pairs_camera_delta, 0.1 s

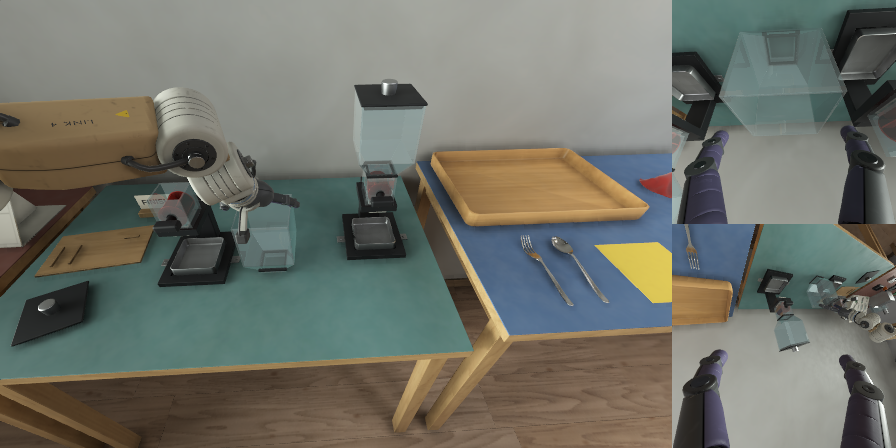R 419 -58 288, -60 -10 80, -80 11 -59, 126, tips 0 -74 146, 0 74 147. L -160 -40 613, -4 11 99, -100 4 -4, 126, tips 0 75 146, 0 -74 147. Base. Camera 589, 0 -75 -66

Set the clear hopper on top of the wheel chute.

R: position x=+0 y=+0 z=+0 rotation rx=+0.0 ry=+0.1 rz=-0.1 | L: position x=-1 y=+6 z=+19 thumb thumb_x=+0 thumb_y=+0 thumb_z=+0 index index_x=+0 index_y=+0 index_z=+0 | base forward=+0 left=+0 turn_left=+0.0
